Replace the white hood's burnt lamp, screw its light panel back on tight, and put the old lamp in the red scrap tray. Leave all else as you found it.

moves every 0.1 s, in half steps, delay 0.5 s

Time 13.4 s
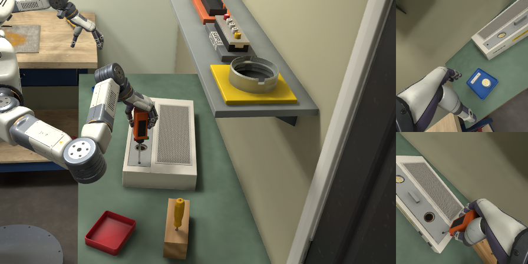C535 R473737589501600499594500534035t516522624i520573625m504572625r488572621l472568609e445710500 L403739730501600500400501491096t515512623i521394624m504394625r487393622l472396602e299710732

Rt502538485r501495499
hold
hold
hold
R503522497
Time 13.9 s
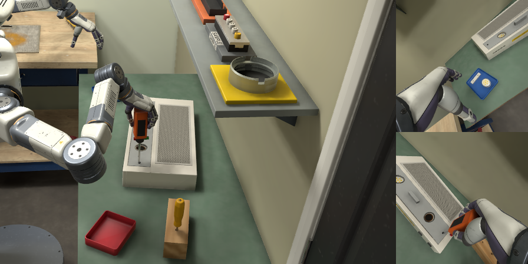C535 R473737589501600499594500534035t518522624i521573625m504572625r487571621l472568609e445710500 L403739730501600500400501491096t515512623i521394624m504394625r487393622l472396602e299710732

hold
hold
hold
hold
hold
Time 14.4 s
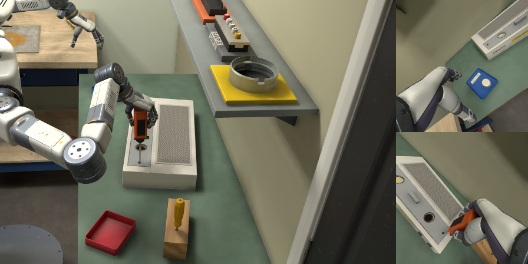C535 R474737589501600499594499534035t519522624i521573625m504572625r488570621l472568609e445710500 L403739730501600500400501491096t515512623i521394624m504394625r487393622l472396602e300710732

hold
R501524496
R503522497
hold
hold
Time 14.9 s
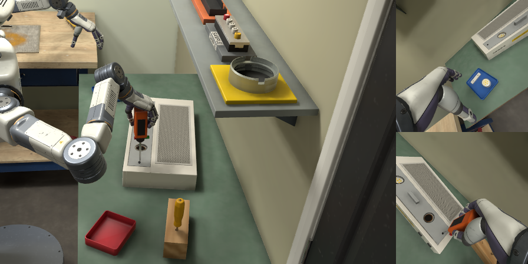C535 R474736589501600499594499534035t519522624i521573625m504572625r488570621l472568609e445710500 L403739730501600500400501491096t515512623i521394624m504394625r487393622l472396602e300710732

hold
hold
hold
hold
hold
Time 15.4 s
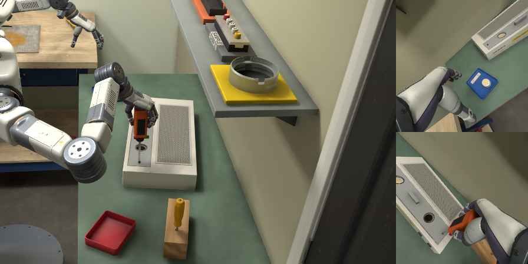C535 R474736589501600499594499534035t519523624i521573625m504572625r488570621l472568609e445710500 L403739730501600500400501491096t515512623i521394624m504394625r487393622l472396602e300710732

hold
hold
hold
R500518497
hold
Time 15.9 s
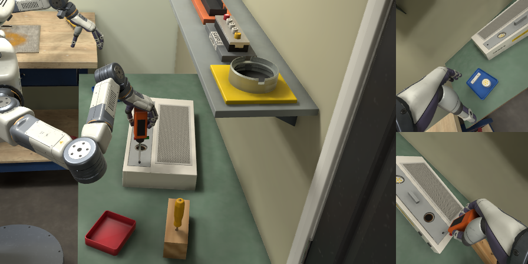C535 R474737589501600499594499534035t519523624i521573625m504572625r488570621l472568609e445710500 L403739730501600500400501491096t515512623i521394624m504394625r487393622l472396602e300710732

hold
hold
hold
hold
hold
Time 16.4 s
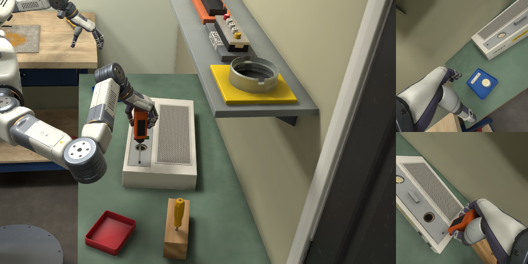C535 R473737589501600499594500534035t519523624i521573625m504572625r488570621l472568609e445710500 L403739730501600500400501491096t515512623i521394624m504394625r487393622l472396602e300710732

R503516497
hold
hold
hold
hold
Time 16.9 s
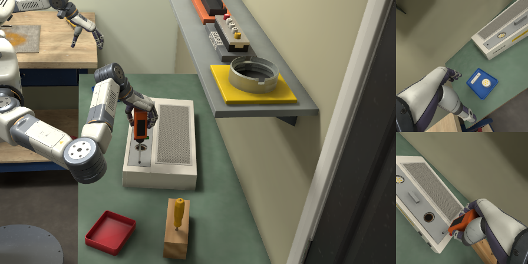C535 R473737589501600499594499534035t519523624i521573625m504572625r488570621l472568609e445710500 L403739730501600500400501491096t515512623i521394624m504394625r487393622l472396602e300710732

hold
hold
hold
hold
R500514497
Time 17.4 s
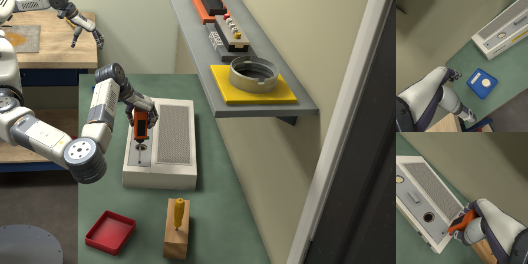C535 R474737589501600499594500534035t519523624i521573625m504572625r488570621l472568609e445710500 L403739730501600500400501491096t515512623i521394624m504394625r487393622l472396602e300710732

hold
hold
R500514500
hold
hold
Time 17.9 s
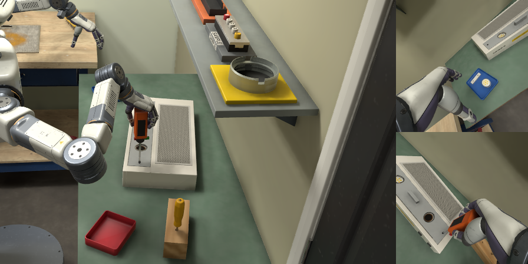C535 R474737589501600499594500534035t519523624i521573625m504572625r488570621l472568609e445710500 L403739730501600500400501491096t515512623i521394624m504394625r487393622l472396602e300710732

hold
hold
hold
hold
R501512498
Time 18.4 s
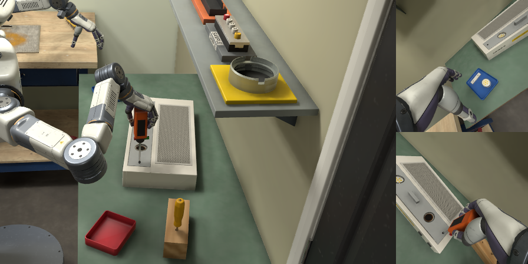C535 R474737589501600499594500534035t519523624i521573625m504572625r488570621l472568609e445710500 L404739730501600500400501491096t515512623i521394624m504394625r487393622l472396602e300710732

hold
hold
hold
hold
hold
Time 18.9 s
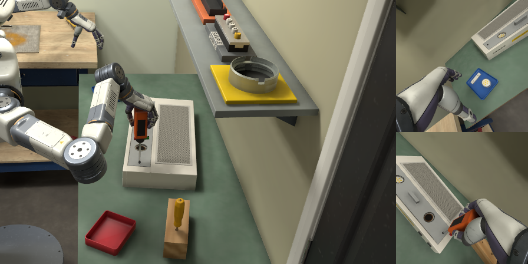C535 R474737589501600499594500534035t519523624i521573625m504572625r488570621l472568609e445710500 L404739730501600500400501491096t515512623i521394624m504394625r487393622l472396602e300710732

hold
hold
hold
hold
R500510497
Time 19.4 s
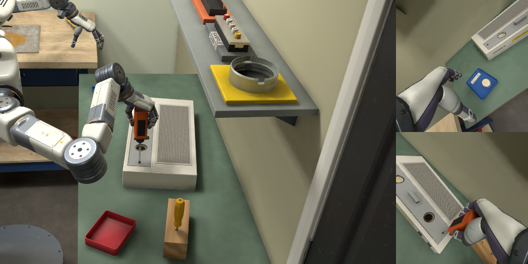C535 R474737589501600499594500534035t519523624i521573625m504572625r488570621l472568609e445710500 L404739730501600500400501491096t515512623i521394624m504394625r487393622l472396602e300710732

hold
hold
hold
hold
hold
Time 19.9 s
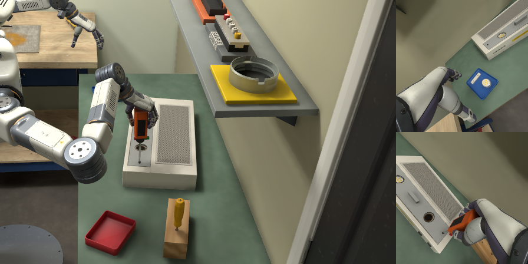C535 R474737589501600499594500534035t519523624i521573625m504572625r488570621l472568609e445710500 L404739730501600500400501491096t515512623i521394624m504394625r487393622l472396602e300710732

hold
hold
hold
hold
hold
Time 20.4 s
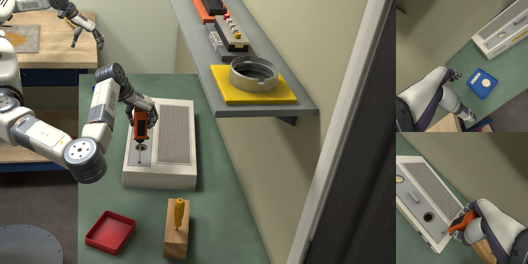C535 R474737589501600499594500534035t519523624i521573625m504572625r488570621l472568609e445710500 L404739730501600500400501491096t515512623i521394624m504394625r487393622l472396602e300710732

hold
hold
hold
hold
hold
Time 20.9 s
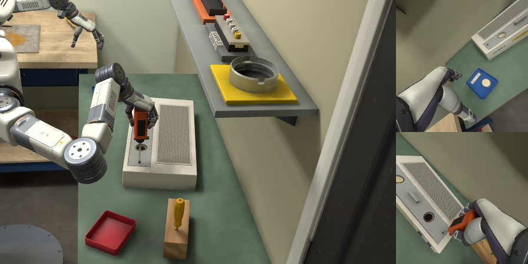C535 R474737589501600499594500534035t519523624i521573625m504572625r488570621l472568609e445710500 L404739730501600500400501491096t515512623i521394624m504394625r487393622l472396602e300710732

R500512500
hold
hold
hold
hold
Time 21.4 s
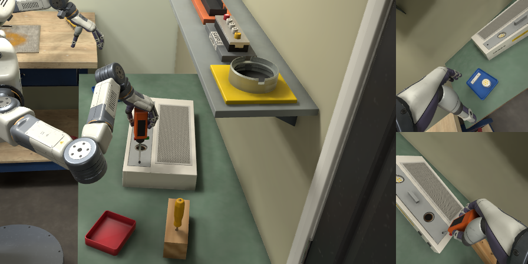C535 R474737589501600499594500534035t519523624i521573625m504572625r488570621l472568609e445710500 L404739730501600500400501491096t515512623i521394624m504394625r487393622l472396602e300710732

hold
hold
hold
R500510497
hold
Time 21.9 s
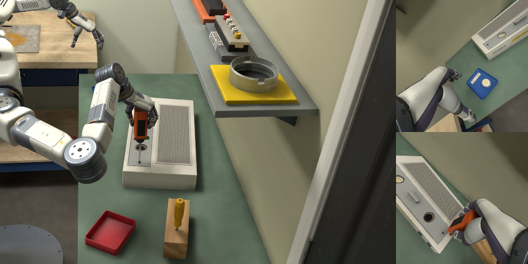C535 R474737589501600499594500534035t519523624i521573625m504572625r488570621l472568609e445710500 L404739730501600500400501491096t515512623i521394624m504394625r487393622l472396602e300710732

hold
hold
R500510500
hold
hold
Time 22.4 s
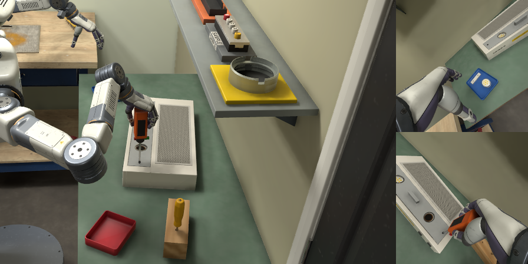C535 R474737589501600499594500534035t519523624i521573625m504572625r488570621l472568609e445710500 L404739730501600500400501491096t515512623i521394624m504394625r487393622l472396602e300710732

hold
hold
hold
hold
hold
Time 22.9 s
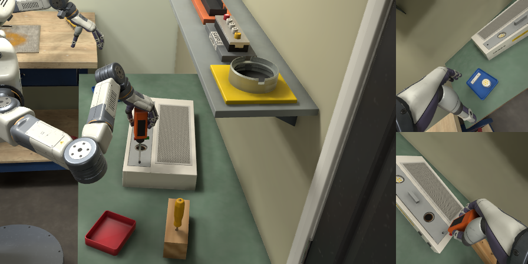C535 R474737589501600499594500534035t519523624i521573625m504572625r488570621l472568609e445710500 L404739730501600500400501491096t515512623i521394624m504394625r487393622l472396602e300710732

hold
hold
hold
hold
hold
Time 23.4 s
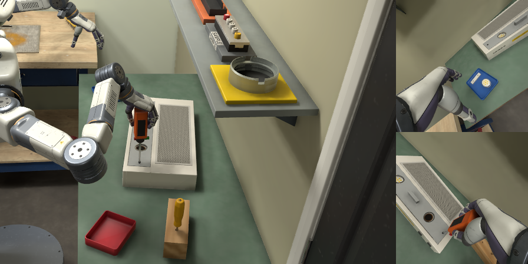C535 R474737589500600499594500534035t519523624i521573625m504572625r488570621l472568609e445710500 L404739730501600500400501491096t515512623i521394624m504394625r487393622l472396602e300710732

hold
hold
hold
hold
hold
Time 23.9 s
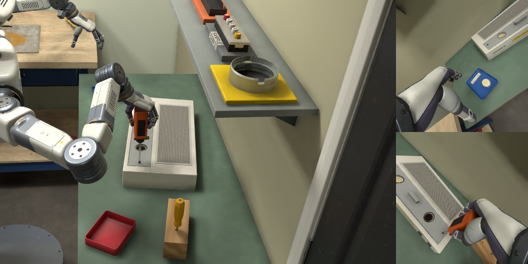C535 R474737589500600499594500534035t519523624i521573625m504572625r488570621l472568609e445710500 L404739730501600500400501491096t515512623i521394624m504394625r487393622l472396602e300710732

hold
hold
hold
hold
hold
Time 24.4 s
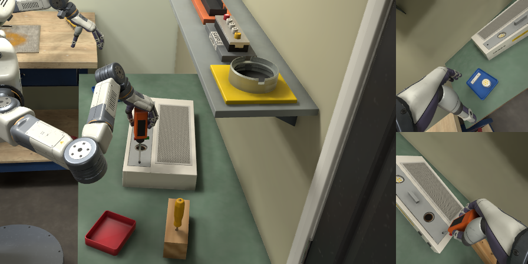C535 R474737589500600499594500534035t519523624i521573625m504572625r488570621l472568609e445710500 L404739730501600500400501491096t515512623i521394624m504394625r487393622l472396602e300710732

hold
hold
R500504497
R500498497
hold
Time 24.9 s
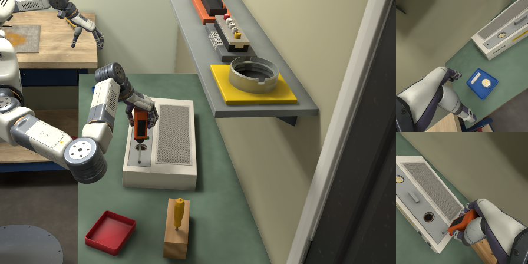C535 R474737589500600499594500534035t519523624i521573625m504572625r488570621l472568609e445710500 L404739730501600500400501491096t515512623i521394624m504394625r487393622l472396602e300710732

R500498500
hold
Rt501537486i500478494r500495499
hold
hold
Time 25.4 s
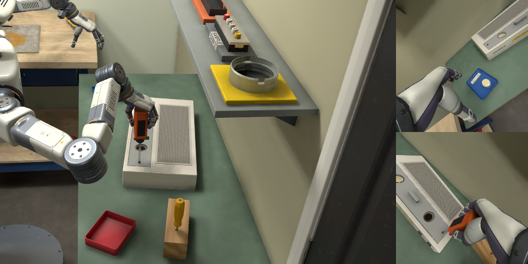C535 R474736589500600498594501534035t519522624i521573626m504572625r488570621l472568609e445710500 L404739730500600500400500491096t515512623i521394624m504394625r487393622l472396602e300710732

hold
R497500500t500536486
hold
hold
hold
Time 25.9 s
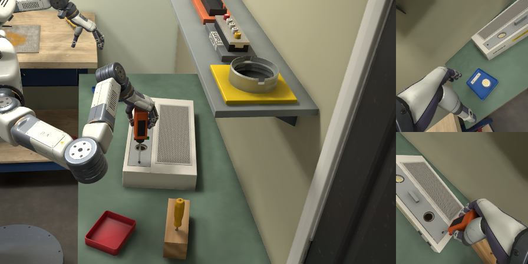C535 R474736589500600498594501534035t519522624i521573626m504572625r487570621l472568609e445710500 L404739730500600500400500491096t515512623i521394624m504394625r487393622l472396602e300710732

R500482500
R500464503
R498440522500496500500
R497434547500492500500
R498450581500486500500
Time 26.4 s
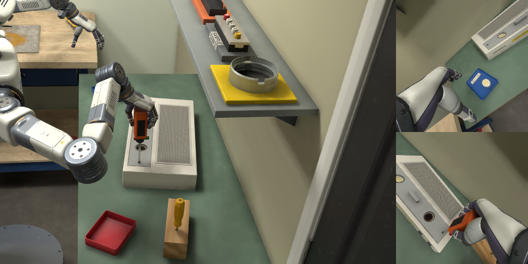C535 R474736589500600498594501534035t519522624i521573626m504572625r487570621l472568609e445710500 L404739730500600500400500491096t515512623i521394624m504394625r487393622l472396602e300710732

R497476607500482500500t501535487i499479494m500490496e544472588
R496496621500480500500
R496498624500480500500
R494498623500480500500
R494498623500480500500t500537486i501478494m501489497r501495499
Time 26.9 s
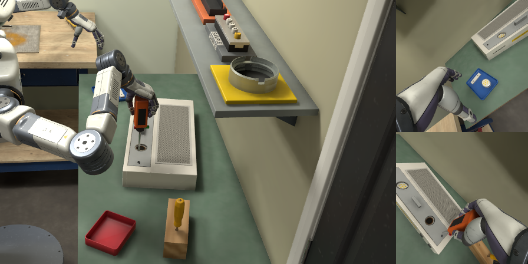C535 R473726594500600499593501537035t519522624i521573626m504572626r487570622l472568609e448706505 L404739730500600500400500491096t515512623i521394624m504394625r487393622l472396602e300710732

R494498623501480498500
R494498623501480498500
R494498623501480498500
R496498621501480498500
R496498621503480500500
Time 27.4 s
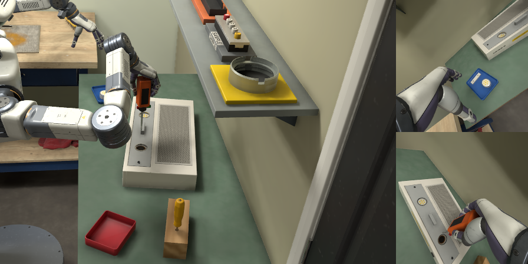C535 R472725623499600498585502552035t520522624i520573625m503572625r487570622l472568609e458701529 L404739730500600500400500491096t515512623i521394624m504394625r487393622l472396602e300710732

R496498621503480500500t500536486
R496498621500480500500
R494498623501480498500
R495496618501480498500
R494500607501482498500
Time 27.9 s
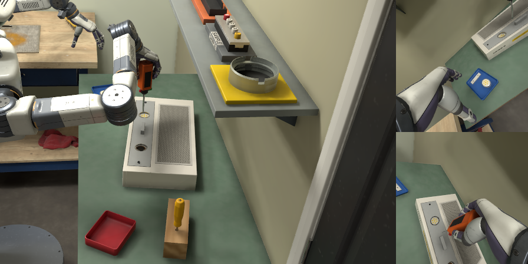C535 R471725653500600498575501566035t520522624i521573626m504572625r488570622l472568609e460699556 L404739730500600500400500491096t515512623i521394624m504394625r487393622l472396602e300710732

R498512571501488498500e470488561
R499526536e486488520
R503520505e500492497
R503508497e502500494
Rt500535487i499479494m501490496e501498496
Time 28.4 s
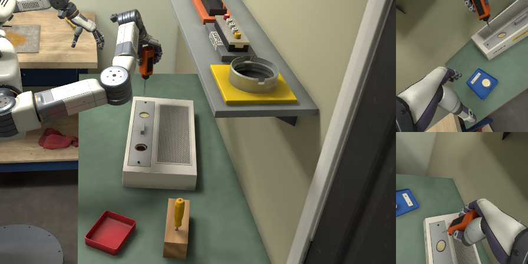C535 R470725683500600498563502578035t520522624i521573626m504572625r488570622l472568609e454698582 L404739730500600500400500491096t515512623i521394624m504394625r487393622l472396602e300710732

hold
R499498502500498500500
hold
Rt500537486i500478494m500489497r500494498
hold
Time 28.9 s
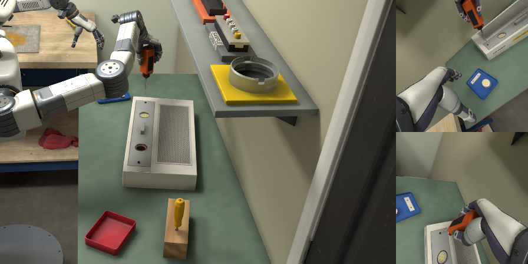C535 R470729690500600498560501580035t520522624i521573626m504572625r488570622l472568609e450697589 L404739730500600500400500491096t515512623i521394624m504394625r487393622l472396602e300710732

hold
R500510497
R501524496
R502532494501502498500
R503528497t500536486
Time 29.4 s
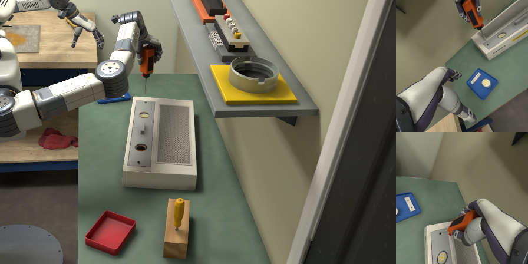C535 R470729690500600499559501581035t520522624i521573626m504572625r487570622l472568609e450697589 L404739730500600500400500491096t515512623i521394624m504394625r487393622l472396602e300710732

R501520498
R498514499
R498512499
R500510500
R500512500
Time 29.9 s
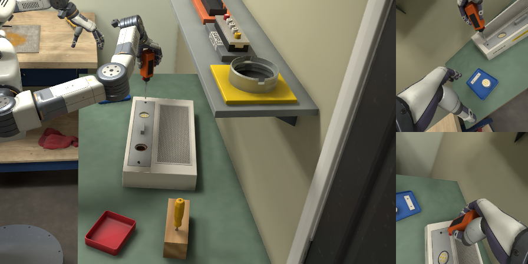C535 R470734689501600499560500580035t520522624i521573626m504572625r487570622l472568609e451699588 L404739730500600500400500491096t515512623i521394624m504394625r487393622l472396602e300710732

R500516500
R498518499
R501516498499500502500
hold
hold
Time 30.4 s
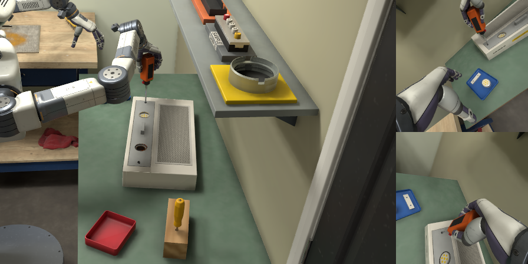C535 R470737689501600499560500580035t520522624i521573625m504572625r487570621l472568609e452701587 L404739730500600500400500491096t515512623i521394624m504394625r487393622l472396602e300710732

hold
hold
hold
hold
hold
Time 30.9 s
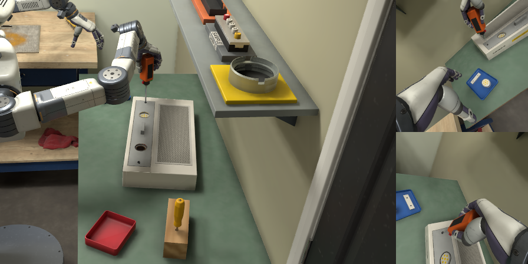C535 R470738689501600500560499580035t520522624i521573625m504572625r487569621l472568609e452701587 L404739730501600500400501491096t515512623i521394624m504394625r487393622l472396602e299710732

hold
hold
hold
hold
hold
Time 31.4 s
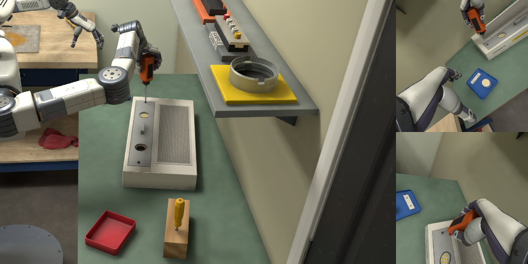C535 R470737689501600500560499580035t520522624i521573625m504572625r487569621l472568609e452701587 L403739730501600500400501491096t515512623i521394624m504394625r487393622l472396602e300710732

hold
hold
R502516501t498536486r501496499
hold
hold
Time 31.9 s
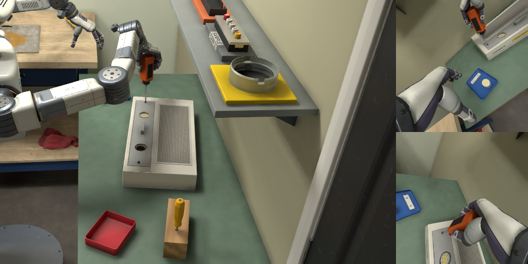C535 R470737689501600500560499580035t520522624i521573625m504572625r487569621l472568609e452701587 L403739730501600500400501491096t515512623i521394624m504394625r487393622l472396602e300710732

hold
hold
R503516500
hold
hold
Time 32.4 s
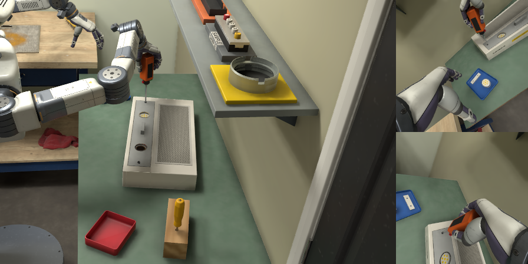C535 R470737689501600500560499580035t520522624i521573625m504572625r488570621l472568609e452701587 L403739730501600500400501491096t515512623i521394624m504394625r487393622l472396602e300710732

hold
hold
hold
hold
hold
